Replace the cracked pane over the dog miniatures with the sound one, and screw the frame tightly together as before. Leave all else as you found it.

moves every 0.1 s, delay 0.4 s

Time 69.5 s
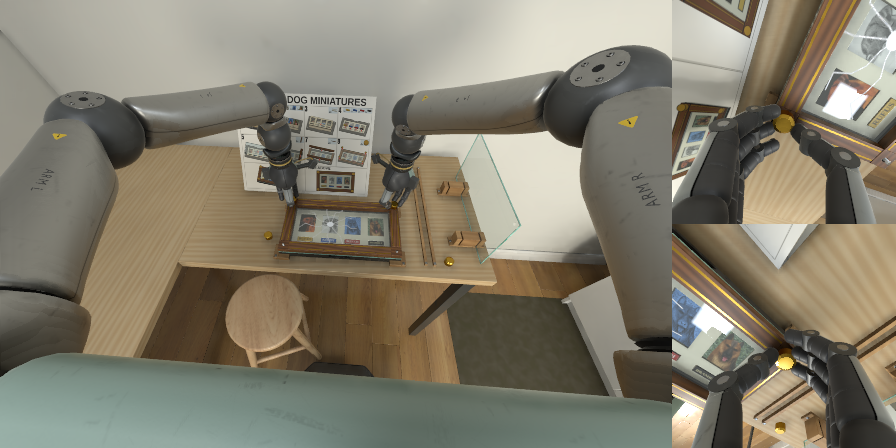C555 R544647376503600502569497572015t500485644i523510645m500517647r477515645e573538315 L463648378499600502527503404017t500517645i523487646m500482647r477489645e420553322 E504554

R503498498500525500500t500495500i500506501m500505500r500505500 L500497501500525500500t500505499i500494500m500495499r500494500
R504497497500541500500t500491501i500511502m500507500r500507501 L500497502501542500500t500508499i500491500m500493499r500491501
R503497496500551500500t500490501i500511502m500507500 L501497502501551500500t500508499m500496499r500491501e506488502
R502498496499554499500t500494500i500508501m500503500 L501498502500554500500t500504500r500493502
R500498496499554499500t500498500m500499500 L502499502500554500500r500496501
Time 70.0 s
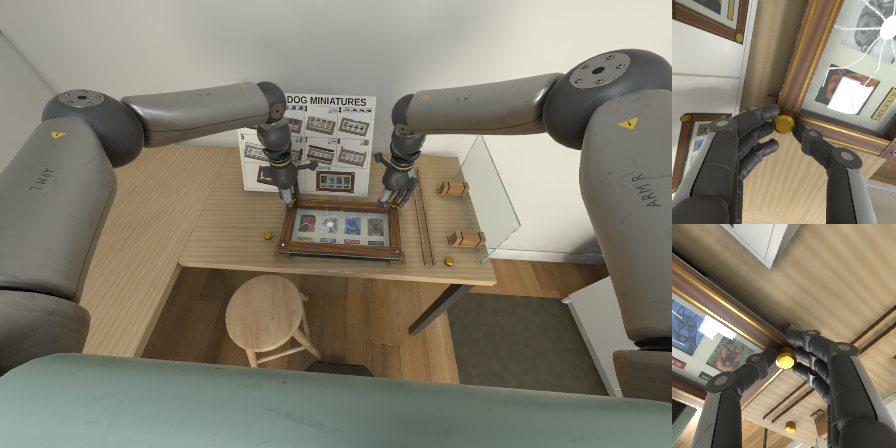C555 R544647376503600502579497561019t500483644i523511645m500520647r477517646e574538315 L464648378500600503511503401022t500519645i523485646m500480648r477487645e420552322 E504554

R498499496500555499500 L502500501500555500500
R497499496500555499500i500501500 L503499501500555500500t500499500r500499500e513488502
R496499497500555500500 L503499500501554500500
R496499499499555500500e493509502 L503498499501555500500
R497499502499554500500e490502501 L504498498500554500500e512501503
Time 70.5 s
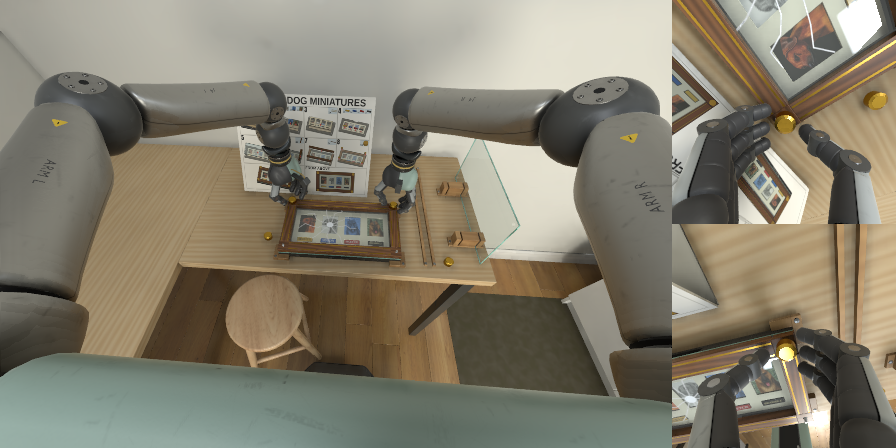C555 R545647374503600499595497468033t500474645i523523646m500525647r477523646e577545315 L464648380503600501424503435033t500526645i523477646m500476646r477477646e422547323 E504554

R498499503500554499500 L503499498500554500500e510506503
R500500503499554499500e494505501 L503501497500554500500e510504503
R501500503499554500500 L503500497501554500500e509503501
R503499503500555500500e498504499 L503499496501555500500e508504500
R504498503500555499500 L502497496500554500500e509500502
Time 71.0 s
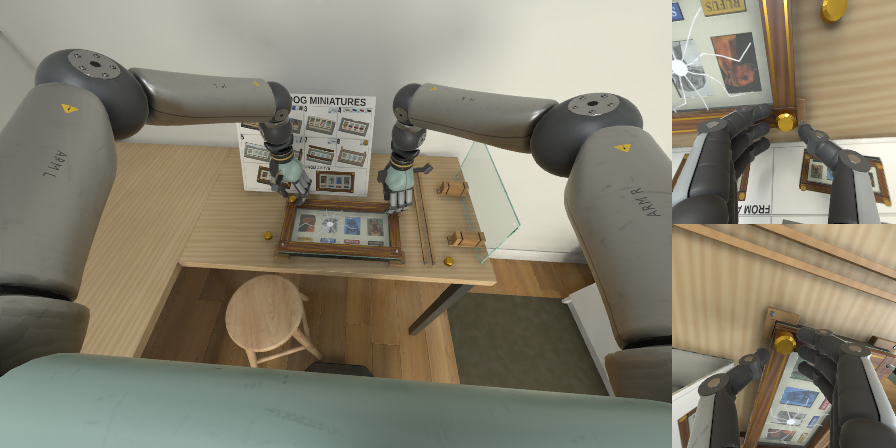C555 R542647374500600497520497402032t500474645i523523646m500524647r477523646e577550316 L466647380503600499406503533032t500526645i523477646m500476646r477476646e427542323 E504554

R504498502500554499500e500501500 L501499495500554500500e508502502
R504501500499554500500e503504499 L500501494500554500500e505505502
R504499500500554500500e504504500 L500500495501554500500e505502500
R505498499500554500500e505504499 L499498496501554500500e503498499
R505499498500555500500e504503499 L498498495500555500500e500501499
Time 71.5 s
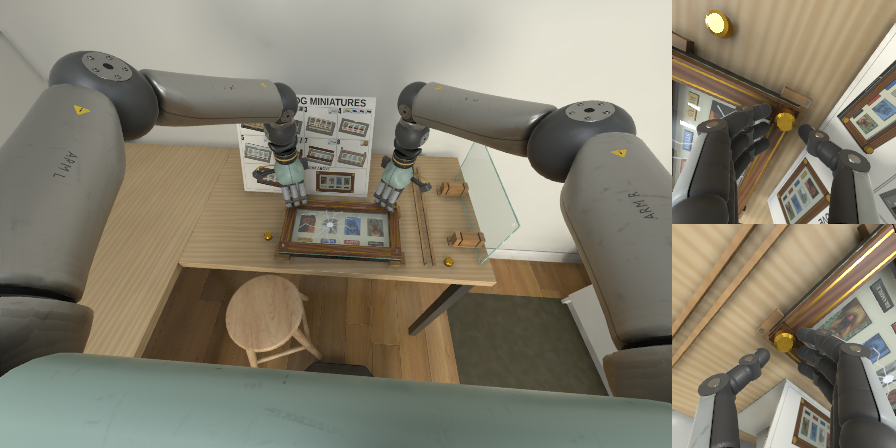C555 R543647377498600498425497434032t500474645i523523646m500524647r477523646e577552315 L467648379501600497480503598032t500526645i523477646m500476646r477476646e430543324 E504554

R505499497499555500500e504502499 L498499495500555500500e498502500
R504498496499554500500e504499499 L497499497501554500500e498501500
R503499495500555500500e505499499 L496499498500555500500e500501500
R503499495500555500500e502498499 L496499498500555500500e497500499
R502499494499554500500e500500500 L496500498500554500500e500499500
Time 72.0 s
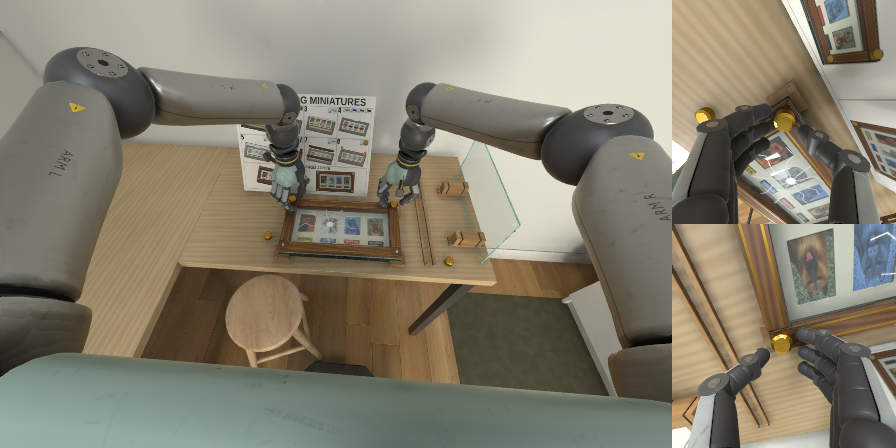C555 R546647377497600501405497530032t500474645i523523646m500524647r477523646e582552314 L467647377498600498574503567032t500526645i523477646m500476646r477476646e429541324 E504554

R501499494499554500500e500505500 L496500499500554500500
R500501493499555500500e500509499 L497500500501554500500
R500501494500555499500e498511500 L497500501501554500500
R499500495500542499500 L498500501500542500500
R499500497500520500500 L499500500500520500500
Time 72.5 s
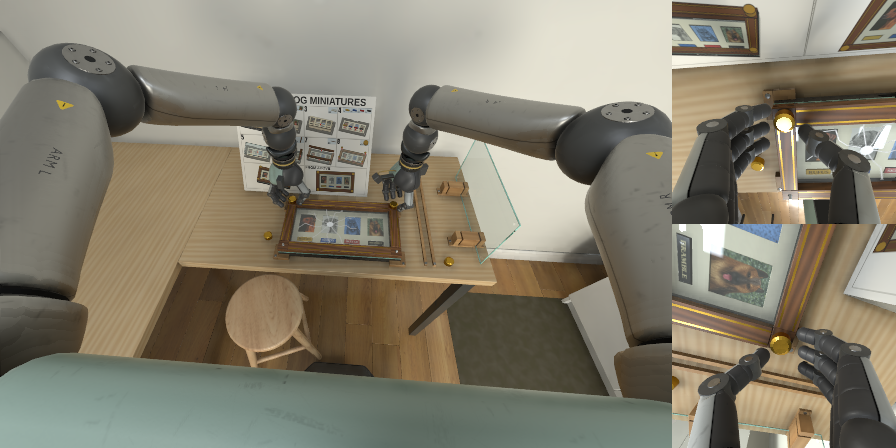C555 R548646375499600503478497598032t500474645i523523646m500524647r477523646e585551313 L465648376497600501595503469032t500526645i523477646m500476646r477476646e427540323 E504554

hold
hold
R500499499500500500500
L500499498
hold
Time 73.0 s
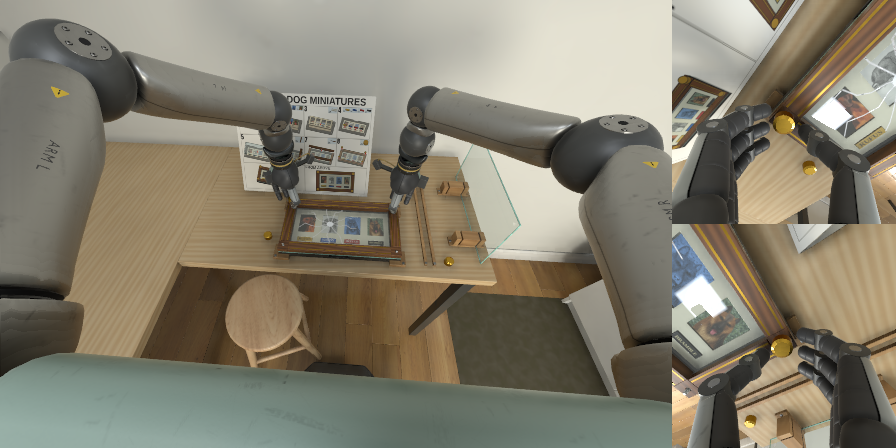C555 R547647373502600503546497589032t500474645i523523646m500524647r477523646e586555313 L464648377498600503553503415032t500526645i523477646m500476646r477476646e428535322 E504554

Rt500503500i500497500m500496500r500497500 Lt500497500i500502500m500503500r500503500
R500500498500499500500t500505500i500495500m500495500r500496500 Lt500494500i500504500m500507500r500505500
Rm500495500r500496500 L500499499500499500500t500494500m500504500
R501499499500499500500t500505500i500495500m500495500r500496500 Li500504500m500505500r500505500
R501499499500498500500t500505500i500495500m500495500r500496500 L500499499500498500500t500496500i500504500m500505500r500505500
R500499499500498500500t500502500m500496500r500496500 L500499499500498500500t500496500i500504500
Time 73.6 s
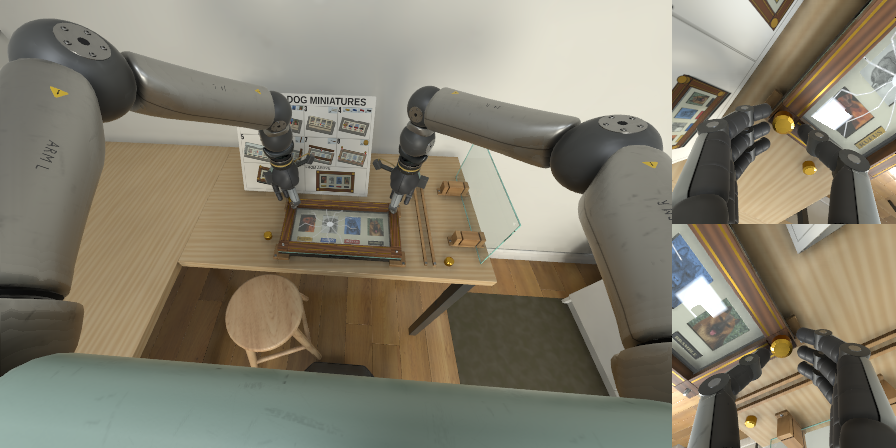C555 R547647373502600503546497589029t500475645i523522646m500522647r477522646e586555313 L464648377498600503554503416030t500524645i523478646m500477646r477478646e428535322 E504554

R500499499500494500500t500502499i500500499m500499499r500500499 L501499498500494500500i500504500m500499500
R501499500500488500500t500506498i500499499m500498499r500499499 L501499498500488500500t500498499i500499500m500502499
R501499501501475500500 L501499498500475500500t500495498i500501499m500505498r500502499
R500499503501459500500t500504498i500500501m500499499 L502499497500459500500t500492497i500502499m500508498r500503499
R500499504501449500500t500505498i500499500m500498499r500499500e493489503 L503499498500449500500t500492497m500507498
